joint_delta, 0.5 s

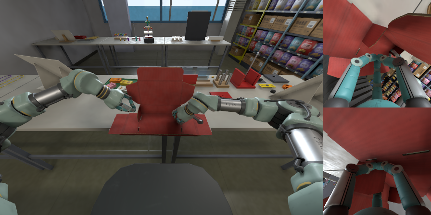R joints 83 38 -93 112 -141 76 117, 544 -96 15, 41 26 -87, -54 84 0, 0, tips 0 -8 143, 3 1 143, -9 6 145. L joints 81 53 -75 109 -104 74 10, 517 152 120, 23 -57 -79, 87 -25 43, 0, tips 0 7 146, 6 -5 147, -7 -4 147. Torso joints 245. Base. Head 0 42. Camera 106 1 507, 74 0 -68, 0 -100 0

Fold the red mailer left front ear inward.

R487498496490507490494534t500524484i470483470m533481469 L468556523543558484455500t500496499i495502497m505502497 B500500500
